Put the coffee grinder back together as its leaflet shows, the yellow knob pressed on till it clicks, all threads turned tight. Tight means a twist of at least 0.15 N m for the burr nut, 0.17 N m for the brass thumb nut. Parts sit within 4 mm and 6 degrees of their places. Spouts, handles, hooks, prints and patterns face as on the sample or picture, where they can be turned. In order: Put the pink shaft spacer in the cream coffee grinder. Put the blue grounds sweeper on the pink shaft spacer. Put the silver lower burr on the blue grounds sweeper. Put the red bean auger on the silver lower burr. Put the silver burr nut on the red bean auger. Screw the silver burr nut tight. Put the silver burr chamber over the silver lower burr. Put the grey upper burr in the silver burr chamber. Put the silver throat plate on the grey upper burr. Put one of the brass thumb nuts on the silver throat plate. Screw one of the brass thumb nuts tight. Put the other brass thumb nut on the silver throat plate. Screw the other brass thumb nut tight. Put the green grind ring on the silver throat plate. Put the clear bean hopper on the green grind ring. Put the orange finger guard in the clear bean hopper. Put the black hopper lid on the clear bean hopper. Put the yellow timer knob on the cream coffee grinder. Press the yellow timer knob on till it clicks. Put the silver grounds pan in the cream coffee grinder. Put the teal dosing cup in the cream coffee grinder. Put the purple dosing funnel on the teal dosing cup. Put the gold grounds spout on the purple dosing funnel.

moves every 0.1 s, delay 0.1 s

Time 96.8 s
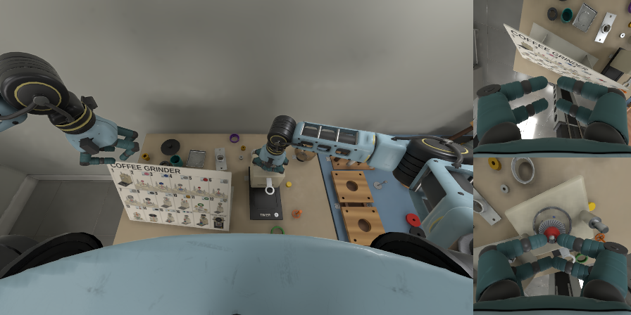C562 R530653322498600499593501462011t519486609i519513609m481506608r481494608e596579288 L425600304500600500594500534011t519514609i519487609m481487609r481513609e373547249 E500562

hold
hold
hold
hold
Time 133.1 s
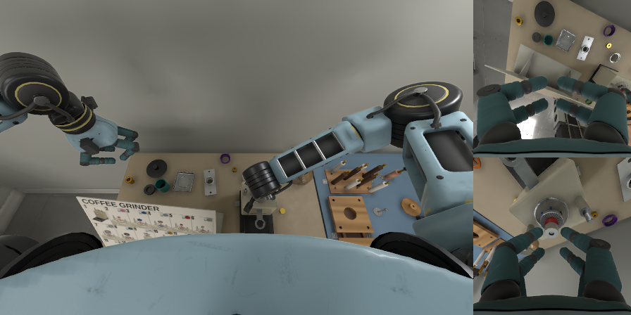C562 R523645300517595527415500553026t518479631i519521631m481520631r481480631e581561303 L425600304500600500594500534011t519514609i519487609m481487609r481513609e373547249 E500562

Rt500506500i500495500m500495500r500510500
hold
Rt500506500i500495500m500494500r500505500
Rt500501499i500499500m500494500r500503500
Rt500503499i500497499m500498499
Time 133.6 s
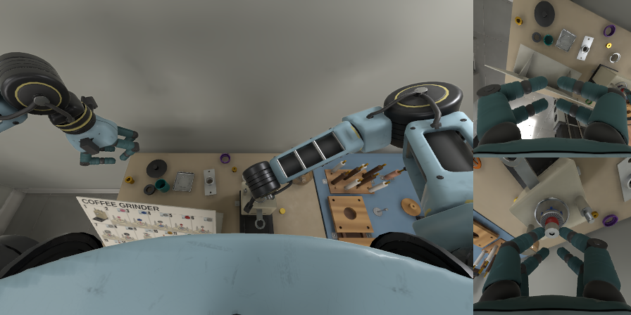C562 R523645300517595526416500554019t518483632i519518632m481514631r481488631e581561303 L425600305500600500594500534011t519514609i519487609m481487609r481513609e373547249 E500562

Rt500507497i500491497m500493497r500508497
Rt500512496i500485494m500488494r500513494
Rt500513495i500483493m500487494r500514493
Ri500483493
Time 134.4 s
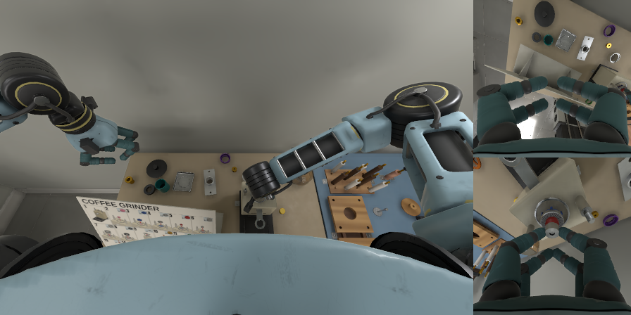C562 R523645300517595527416500555016t518484631i519516631m481507628r481495628e580561303 L425600305500600500594500534011t519514609i519487609m481487609r481513609e373547249 E500562

R502499495504542496500
R503499494504559494500
R502499492504571493500
R501499492502577494500
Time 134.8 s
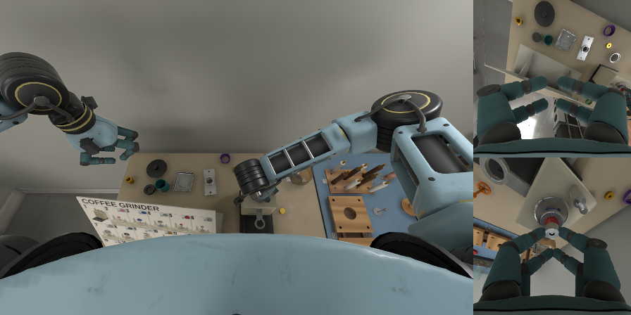C562 R524645299531593519447500585016t518484631i519516631m481507628r481495628e577565303 L425600305500600500594500534011t519514609i519487609m481487609r481513609e373547249 E500562

R500499492501580495500
R499499492500581497500
R499500492501580502500
R498500492504580506500
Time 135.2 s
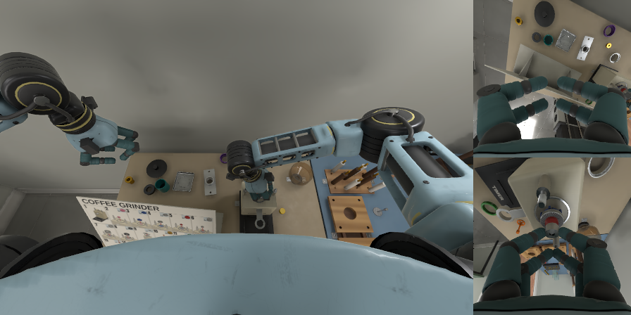C562 R524645296539591489527500596016t518484631i519516631m481507628r481495628e575573301 L425600305500600500594500534011t519514609i519487609m481487609r481513609e373547249 E500562

R497501492509579509500
R495501493511580508500
R494501495510580505500
R493500497505581503500
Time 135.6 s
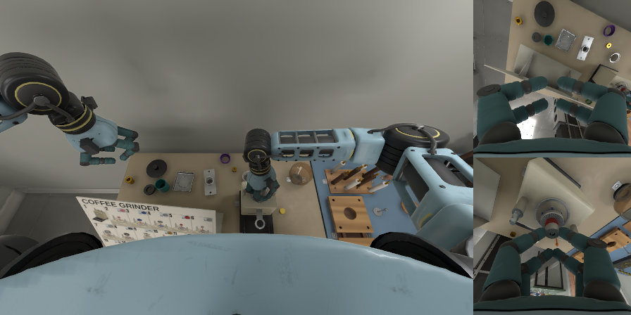C562 R522645293514595474590499544016t518485631i519516631m481507628r481495628e586577295 L425600304500600500594500534011t519514609i519487609m481487609r481513609e373547249 E500562

R492499500499581502500
R493499502494581503500
R494498505489580506500
R496498506488579508500
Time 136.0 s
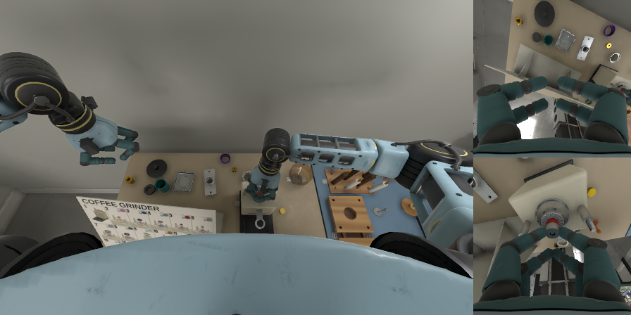C562 R519645293487595473592501460016t518485631i519517631m481507628r481495628e597580287 L425600305500600500594500534011t519514609i519487609m481487609r481513609e373547249 E500562

R498498507491579508500
R499499507495579506500
R500499506498580503500
R501499506500580502500
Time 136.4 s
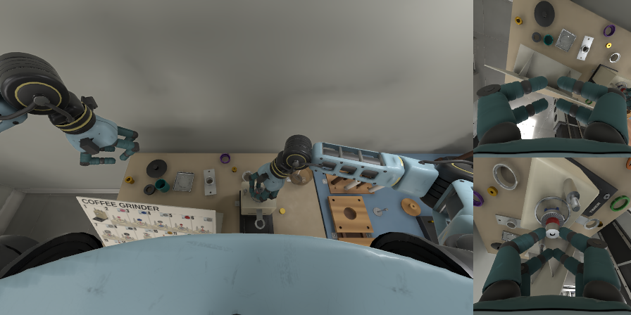C562 R517645296462592488531500405016t518485631i519517631m481507628r481495628e607582275 L425600305500600500594500534011t519514609i519487609m481487609r481513609e373547249 E500562

R502499506500580501500
R502499505499574500500
R503499505498563497500
R502499504497547495500
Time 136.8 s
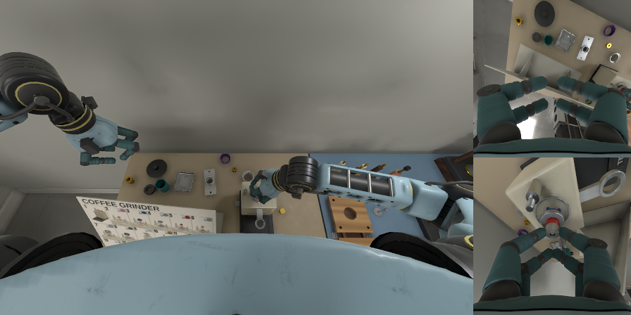C562 R517645299465592518452499412016t518485631i519517631m481507628r481495628e610586266 L425600305500600500594500534011t519514609i519487609m481487609r481513609e373547249 E500562

R501499502498529496500
Rt500510496i500482492
hold
Rt500507498i500487495m500497499r500503499
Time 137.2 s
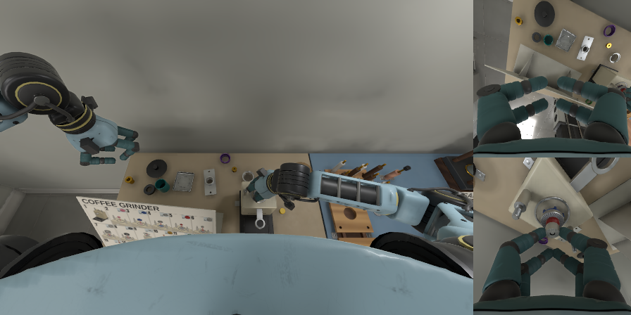C562 R518645300475593526427500432016t518485631i519517631m481507628r481495628e605592265 L425600305500600500594500534011t519514609i519487609m481487609r481513609e373547249 E500562

Rt500504499i500492497m500501500r500499500
Ri500491497
Rt500503499i500495498
Rt500501500i500499500m500499500r500501500
Rt500499500i500502500m500501500r500499500
Rt500496500i500504500m500503500r500497500
Rt500496499i500504499m500504500r500496500
Ri500503500m500506501r500493501
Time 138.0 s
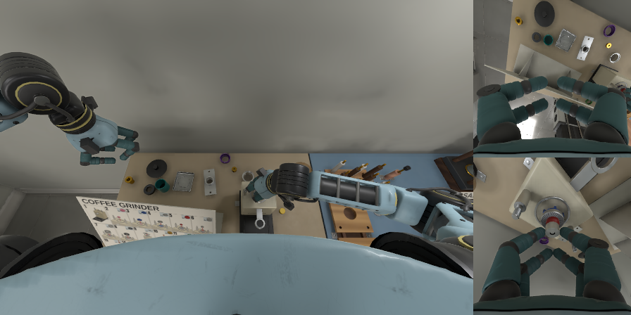C562 R518645300476593526426500432021t518482631i519519631m481509629r481493628e605592265 L425600305500600500594500534011t519514609i519487609m481487609r481513609e373547249 E500562

R501500499t500499500i500499500m500507502r500491502
Ri500499500m500507502r500491502
hold
R501498499500499500500m500504501r500496501
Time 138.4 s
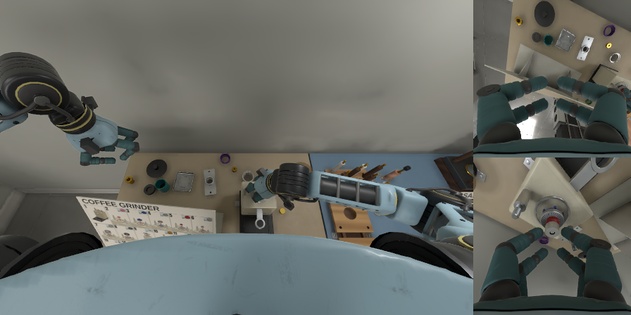C562 R518645300476593526426500432025t518479631i519521631m481517630r481484630e605592265 L425600305500600500594500534011t519514609i519487609m481487609r481513609e373547249 E500562

R500496498500491500500
R499493496501474502500
R499493494502455503500r500499500e516475508
R499494493502439504500r500499500e517470512
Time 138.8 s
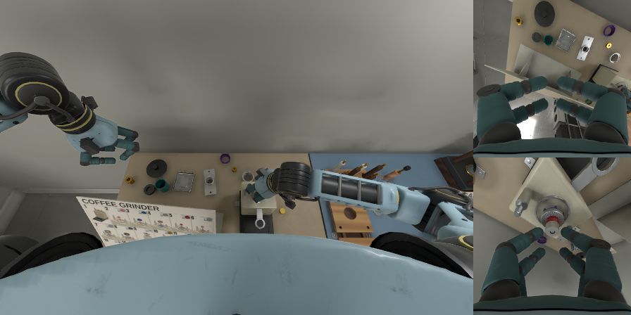C562 R517644299472593523436500423025t518480631i519521631m481520631r481481631e607589266 L425600305500600500594500534011t519514609i519487609m481487609r481513609e373547249 E500562

R500496493502428505500
R501497493501423505500
R501498493500421504500
R501498492501421500500
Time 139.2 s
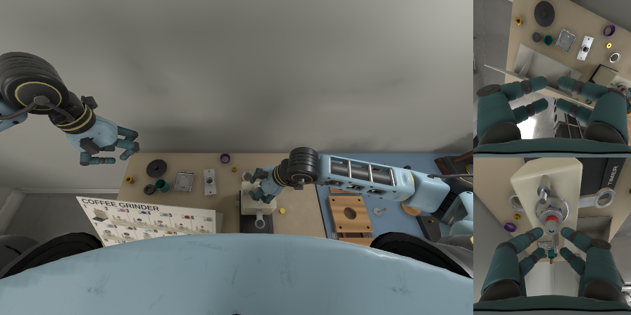C562 R517643297461592502495500400025t518480631i519521631m481520631r481480631e610583270 L425600305500600500594500534011t519514609i519487609m481487609r481513609e373547249 E500562

R502498492504421496500
R503499491508421493500
R505500492510420492500
R507500494510420494500
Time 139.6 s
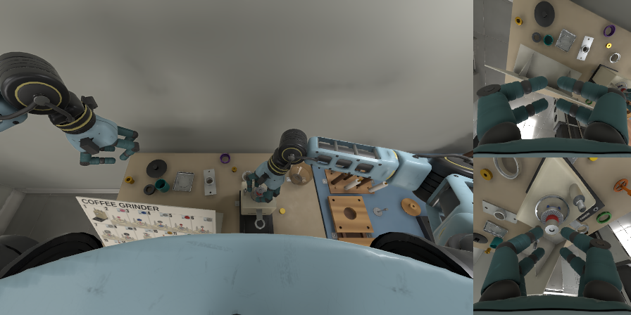C562 R518643294474593476570501429025t518480631i519521631m481520631r481480631e603581280 L425600305500600500594500534011t519514609i519487609m481487609r481513609e373547249 E500562

R509500497507419497500
R510499500501419498500
R509499502495420497500
R508498504490421494500
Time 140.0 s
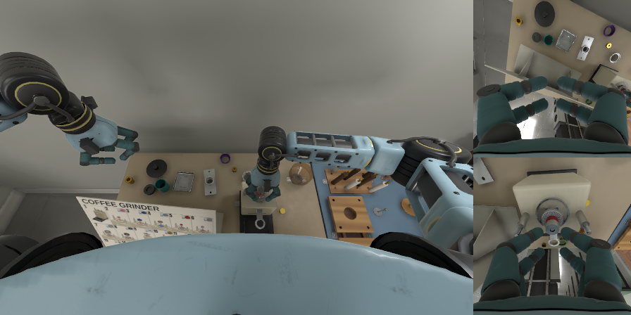C562 R521643293501596473600501507025t518480631i519521631m481520631r481480631e594580289 L425600305500600500594500534011t519514609i519487609m481487609r481513609e373547249 E500562

R506498506489421492500
R504497506491421491500
R503498506495421494500
R503498506498421496500
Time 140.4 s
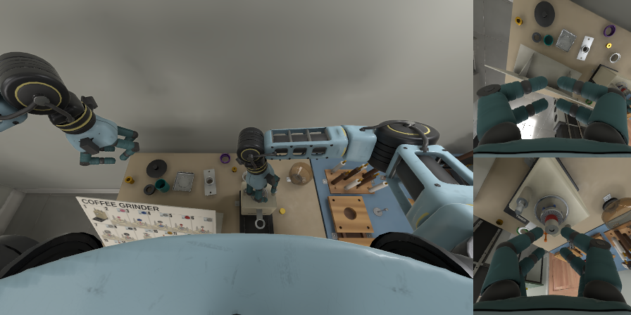C562 R523643294530593477561499579025t518480631i519521631m481520631r481480631e581576297 L425600304500600500594500534011t519514609i519487609m481487609r481513609e373547249 E500562

R502499506500420498500
R501499506500420499500
R499501506499422502500
R499503506496426505500
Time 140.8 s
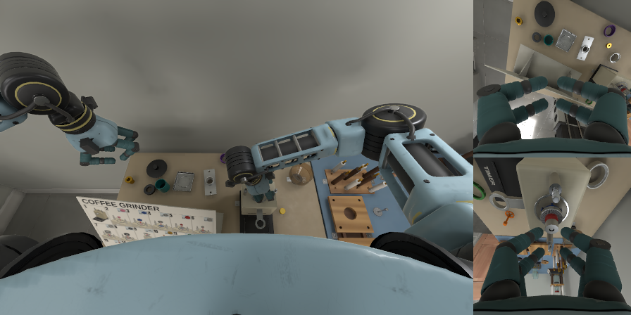C562 R524643297540591508481499598025t518480631i519521631m481520631r481480631e575570302 L425600304500600500594500534011t519514609i519487609m481487609r481513609e373547249 E500562

R499505505494437507500
R499506503494456506500
R500506501496474504500
hold
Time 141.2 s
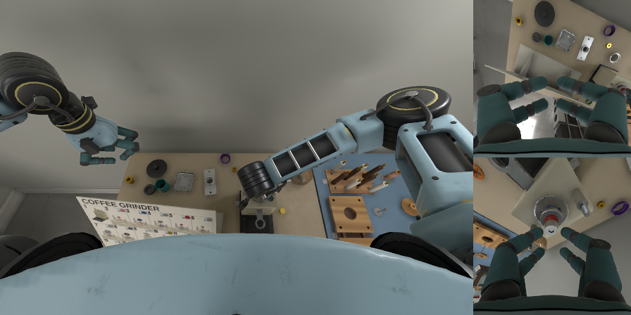C562 R523644300522594527422500563025t518480631i519521631m481520631r481480631e579563303 L425600305500600500594500534011t519514609i519487609m481487609r481513609e373547249 E500562

hold
hold
hold
hold
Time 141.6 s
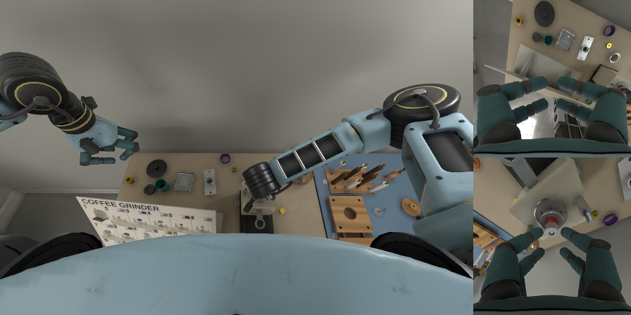C562 R523645300517595527416500554025t518480631i519521631m481520631r481480631e581562303 L425600304500600500594500534011t519514609i519487609m481487609r481513609e373547249 E500562

Rt500505500i500496500m500495500r500504500
Ri500490500r500510500
Rt500505500i500495500m500495500r500505500
Rt500500499i500501500m500495500r500505500
Rt500500499m500495500r500503500
